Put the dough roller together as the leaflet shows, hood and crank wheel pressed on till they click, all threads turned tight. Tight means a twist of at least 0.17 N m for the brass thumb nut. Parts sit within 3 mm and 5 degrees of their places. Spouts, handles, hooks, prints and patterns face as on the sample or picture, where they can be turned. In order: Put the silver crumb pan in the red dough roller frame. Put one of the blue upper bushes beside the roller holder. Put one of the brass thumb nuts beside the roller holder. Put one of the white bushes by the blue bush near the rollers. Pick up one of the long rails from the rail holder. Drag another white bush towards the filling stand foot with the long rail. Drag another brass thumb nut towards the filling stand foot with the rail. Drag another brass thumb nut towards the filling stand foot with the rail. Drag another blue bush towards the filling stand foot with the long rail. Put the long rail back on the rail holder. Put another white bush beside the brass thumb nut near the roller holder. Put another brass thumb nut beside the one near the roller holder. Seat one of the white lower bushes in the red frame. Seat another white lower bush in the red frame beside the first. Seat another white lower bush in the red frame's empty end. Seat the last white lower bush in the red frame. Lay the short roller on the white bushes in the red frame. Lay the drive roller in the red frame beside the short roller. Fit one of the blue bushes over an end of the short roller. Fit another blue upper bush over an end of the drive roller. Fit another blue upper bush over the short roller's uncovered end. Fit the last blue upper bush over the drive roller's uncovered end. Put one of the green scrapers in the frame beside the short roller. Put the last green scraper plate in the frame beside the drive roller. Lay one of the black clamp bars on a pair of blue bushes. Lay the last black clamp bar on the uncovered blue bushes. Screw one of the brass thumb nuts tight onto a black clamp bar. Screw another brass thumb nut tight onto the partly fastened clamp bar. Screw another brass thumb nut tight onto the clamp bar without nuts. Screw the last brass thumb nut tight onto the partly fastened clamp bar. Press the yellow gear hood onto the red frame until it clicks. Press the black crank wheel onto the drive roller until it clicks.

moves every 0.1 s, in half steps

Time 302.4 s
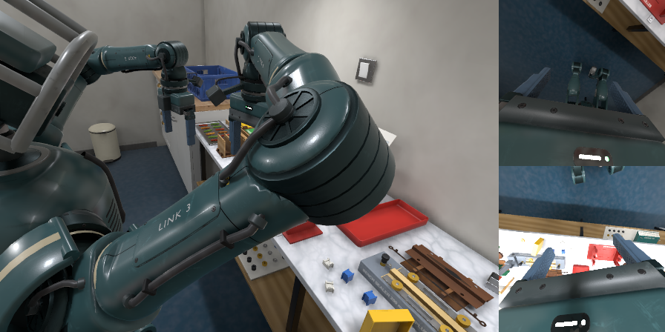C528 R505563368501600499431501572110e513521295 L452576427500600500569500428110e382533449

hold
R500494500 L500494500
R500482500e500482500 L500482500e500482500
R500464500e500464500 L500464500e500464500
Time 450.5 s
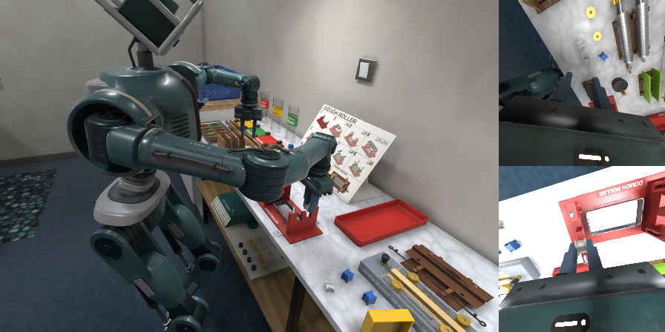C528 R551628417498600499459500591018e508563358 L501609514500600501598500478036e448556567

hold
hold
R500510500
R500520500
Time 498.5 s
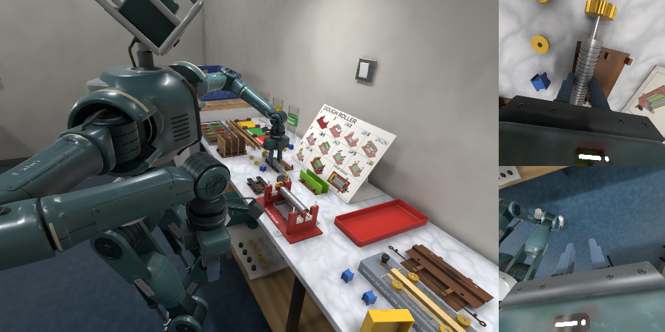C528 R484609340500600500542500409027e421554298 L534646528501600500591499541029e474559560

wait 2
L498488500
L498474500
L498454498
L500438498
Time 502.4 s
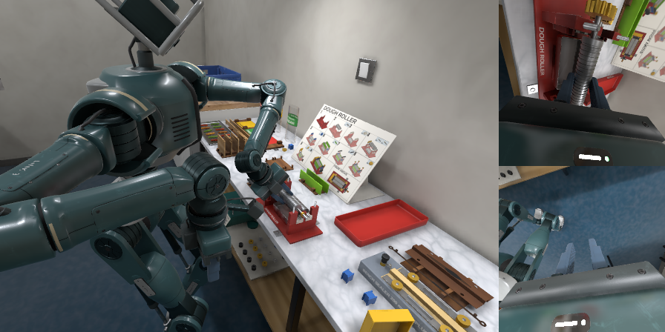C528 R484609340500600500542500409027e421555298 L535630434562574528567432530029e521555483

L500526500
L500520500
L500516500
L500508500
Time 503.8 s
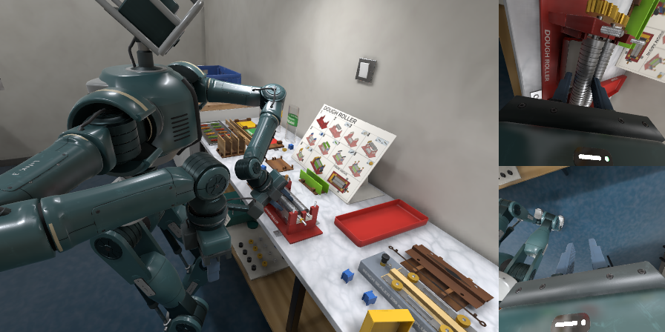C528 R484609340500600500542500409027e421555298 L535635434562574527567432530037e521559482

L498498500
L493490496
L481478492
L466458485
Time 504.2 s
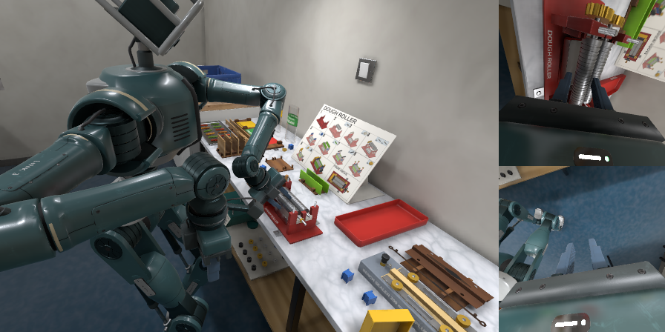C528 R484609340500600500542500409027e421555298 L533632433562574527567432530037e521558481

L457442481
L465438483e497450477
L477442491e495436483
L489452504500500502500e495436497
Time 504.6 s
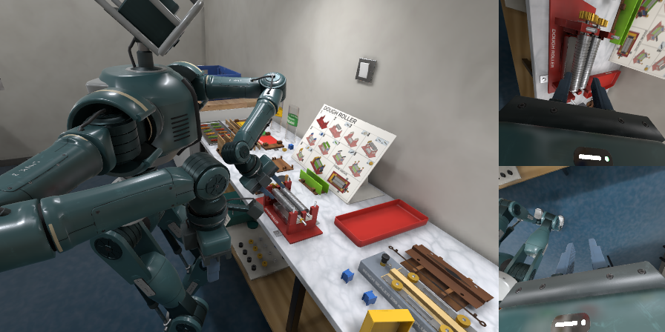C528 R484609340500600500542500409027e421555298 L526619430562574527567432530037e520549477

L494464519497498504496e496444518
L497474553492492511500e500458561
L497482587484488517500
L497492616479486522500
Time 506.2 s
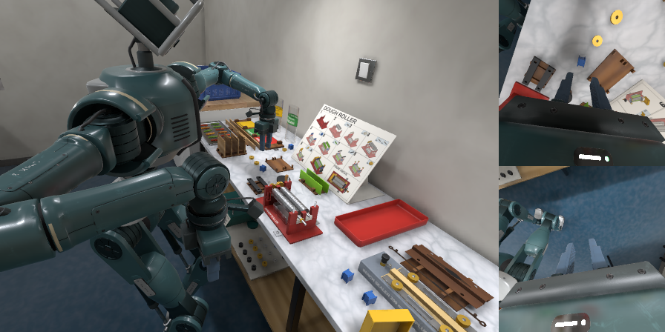C528 R484609340500600500542500409027e421555298 L520624516500600500565500576033e465553564

L501552506
L502560500502500500500
L500568500
L500560500
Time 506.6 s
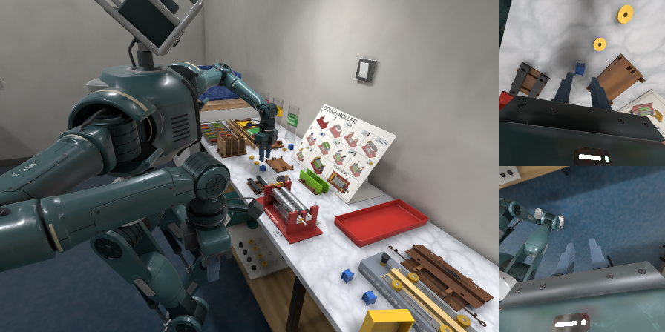C528 R484609340500600500542500409027e421555298 L520637516500600500565500576033e468554563

L500542500
L500520498
hold
hold
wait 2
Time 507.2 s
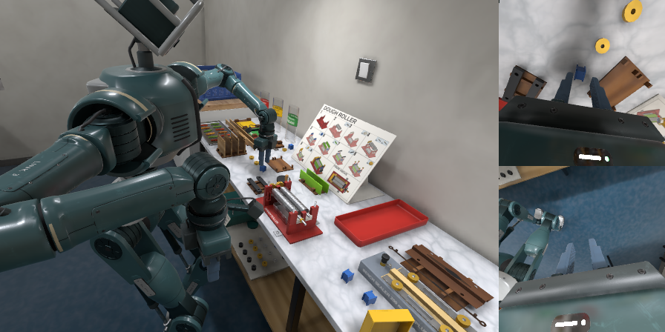C528 R484609340500600500542500409027e421555298 L520641516500600500565500576033e470555562

L494508499
L491518496500502500500
L491526496
L496524497
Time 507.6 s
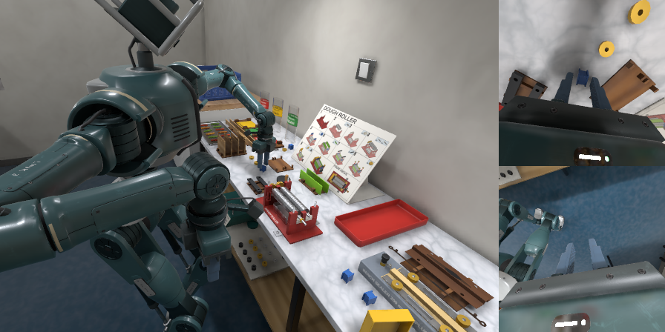C528 R484609340500600500542500409027e421555298 L519645515500600500566500575033e471556562

L500516500
L500506500
hold
L500500500498500500467
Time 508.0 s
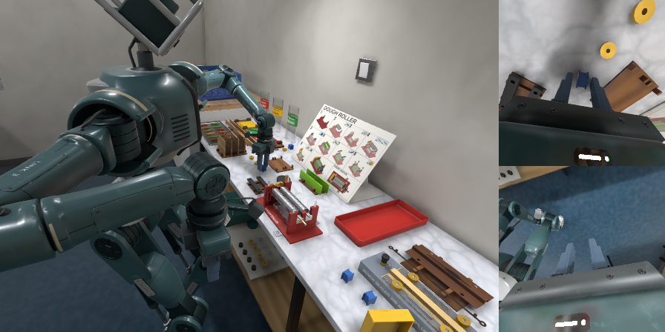C528 R484609340500600500542500409027e421555298 L519646515500600500566500575033e472556562

L500500500
L500500500500500500500
hold
hold
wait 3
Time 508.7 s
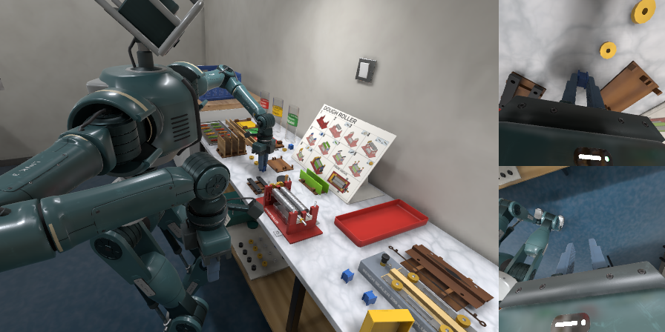C528 R484609340500600500542500409027e421555298 L519646515500600500566500575018e471556562

L500488500
L500474500
L500460500
L500450500
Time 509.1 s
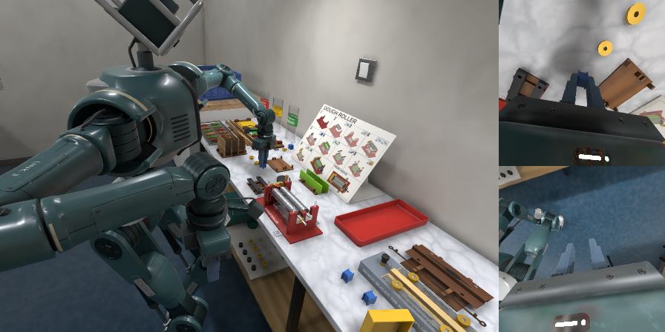C528 R484609340500600500542500409027e421555298 L519640515500600500566500575018e469556563

L500434500
L498420500
L500408490500496500500
L504406478500488500500
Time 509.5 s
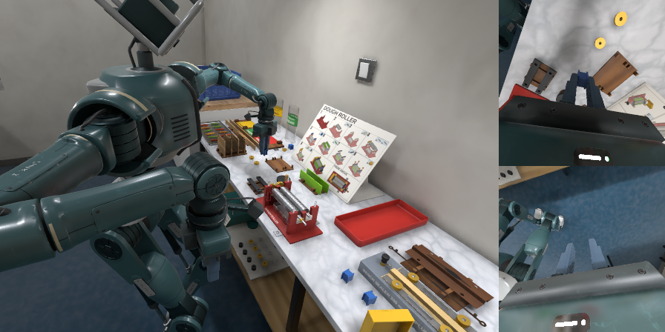C528 R484609340500600500542500409027e421555298 L519622514501600500564500577018e465554564

L512424451500474502500e538472485
L520448422500458502500
L527472397500444500500
L530490384500438500500
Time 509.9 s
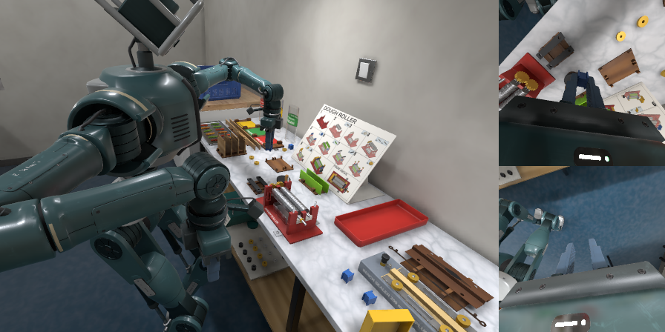C528 R484609340500600500542500409027e421555298 L524613497500600500537499593018e478548559

L531500376498434502500
L532500374498432500500
L531502378498432500500e597480405
L531502380498432500500e585482401
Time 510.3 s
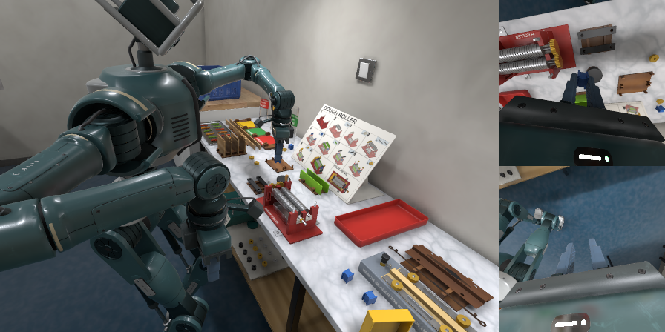C528 R484609340500600500542500409027e421555298 L530613471500600500489500599018e500543541

L525508395498440500500e567490410
L519514416498454500500
L512520449498472500500
L507522475500486500500
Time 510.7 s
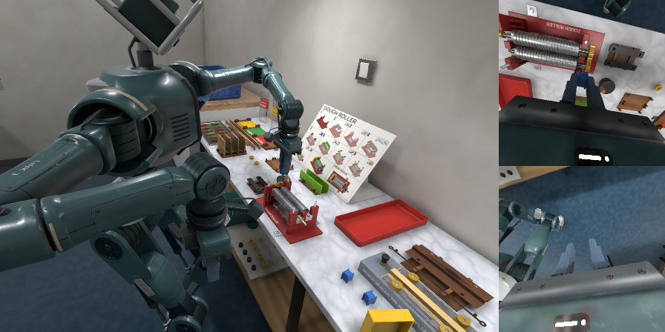C528 R484609340500600500542500409027e421554298 L534616456500600500461500592018e512542525

L504514493500494500500
hold
hold
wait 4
L496512499500500498500
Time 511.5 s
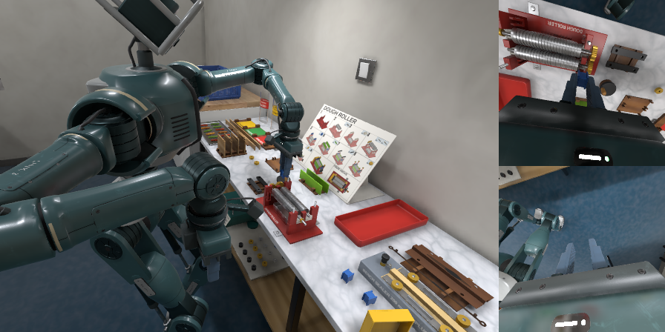C528 R484609340500600500542500409027e421554298 L534617455500600500460500591018e512543524

L495524497
L495532497502498498500
L496530499
L498524500
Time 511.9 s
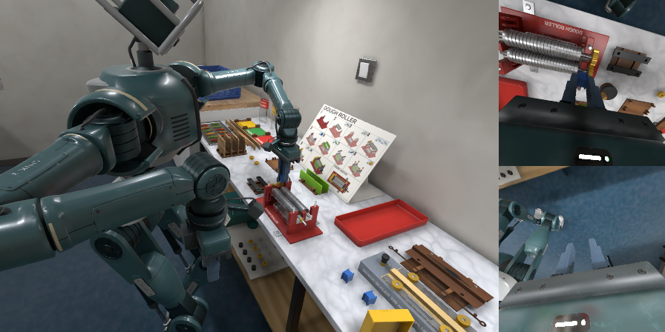C528 R484609340500600500542500409027e421554298 L533623455501600501459499591018e513545523

L500516500
L502510500
L500504500
hold
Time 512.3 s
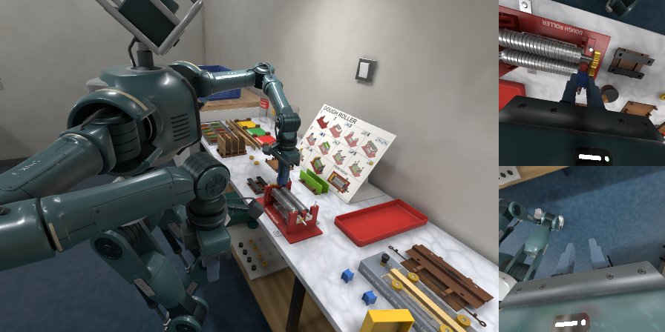C528 R484609340500600500542500409027e421554298 L533625455501600501459499591018e514547523

hold
L500508500
L502518500
L500522500
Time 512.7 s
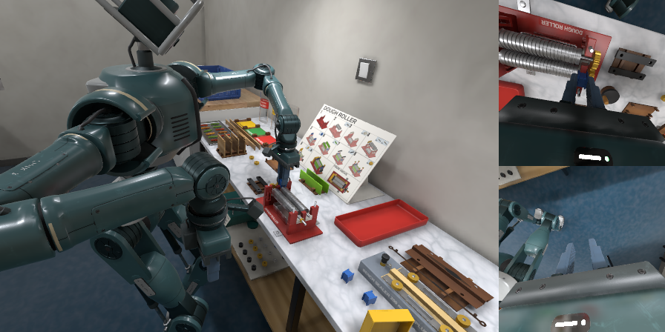C528 R484609340500600500542500409027e421554298 L533628455501600501459499591018e514548523

L500520500
L500512500
hold
hold
L500500500500500500510
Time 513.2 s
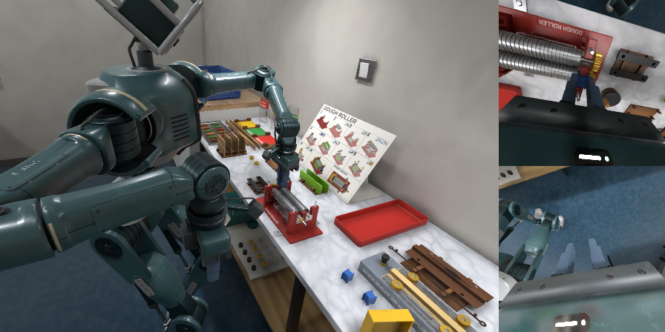C528 R484609340500600500542500409027e421554298 L533630455501600501459499591018e514549522

L500500500500500500507
hold
hold
L500498500
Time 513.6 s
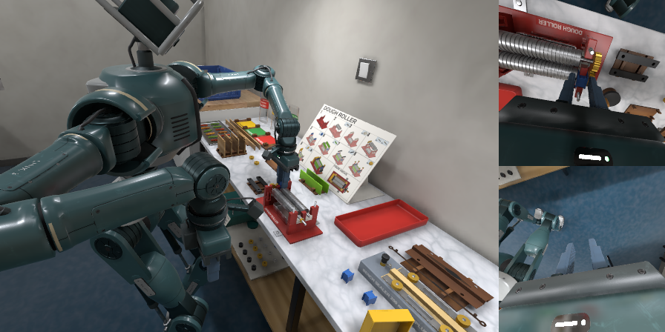C528 R484609340500600500542500409027e421554298 L533630455501600501459499591025e514549522

L500488500
L500472500
L500456500
L500446502
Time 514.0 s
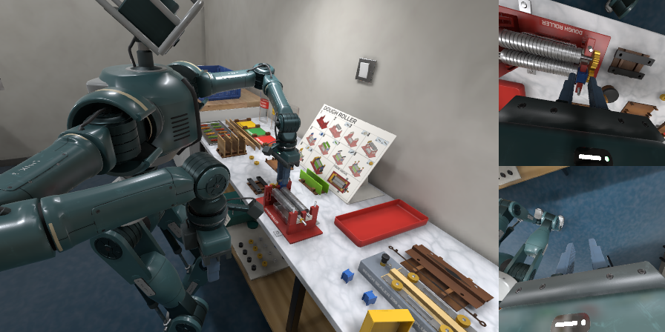C528 R484609340500600500542500409027e421554298 L533624455501600501459499591025e513547523

L497454505e492474509
L493470513e489478516
L480482537
L467488563
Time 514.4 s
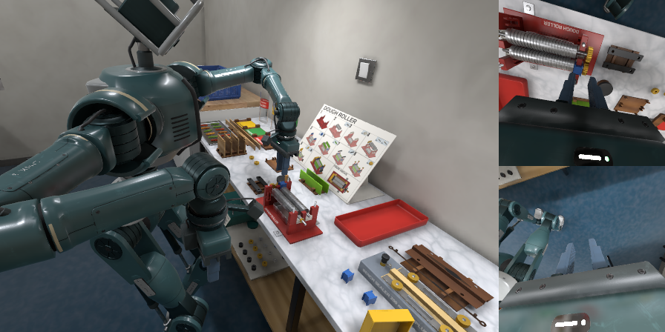C528 R484609340500600500542500409027e421555298 L531617458501600501459499591025e510542527

L453488592
L442490613
L436490622
L434488623500500502500
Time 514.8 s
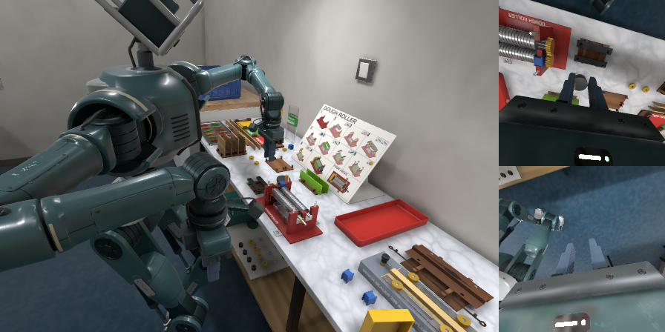C528 R484609340500600500542500409027e421555298 L520615480501600501459500591025e493544548

L434484623
L436482622
L443482609
L453482590
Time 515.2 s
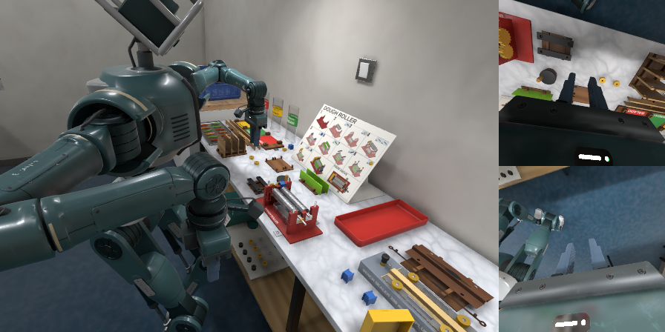C528 R484609340500600500542500409027e421555298 L507611504501600500459501591025e462553565

L467488563
L479492541
L490496520
hold
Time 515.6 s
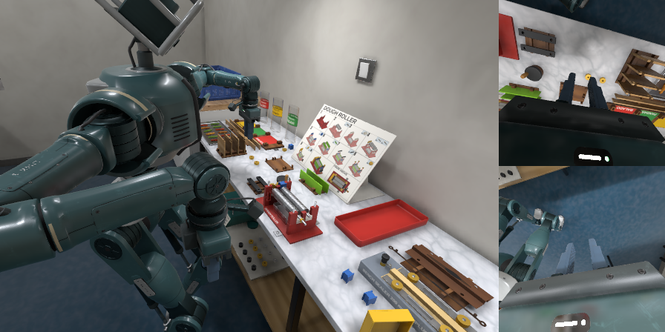C528 R484609340500600500542500409027e421555298 L501609514501600500459500591025e448558567

hold
hold
hold
B500500501
